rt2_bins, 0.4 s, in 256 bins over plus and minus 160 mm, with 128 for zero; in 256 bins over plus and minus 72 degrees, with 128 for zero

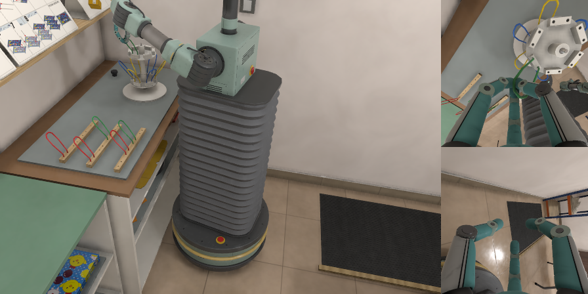R -89 -395 468, -63 -53 -57, -78 42 47, 45, tips 0 -31 147, 27 15 146, -27 16 147. L 573 -51 1104, 7 -1 -100, -5 -100 1, 0, tips 0 6 147, 6 -3 147, -6 -4 147. Base. Camera -494 1366 1781, 29 -75 -60, -92 -39 5

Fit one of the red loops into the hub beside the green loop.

0 128 128 128 128 128 128 174 128 128 128 128 128 128 128 128 128 113 130 129 128 128 144 255 128 128 128 128 128 128 128 128 128 128 128 128
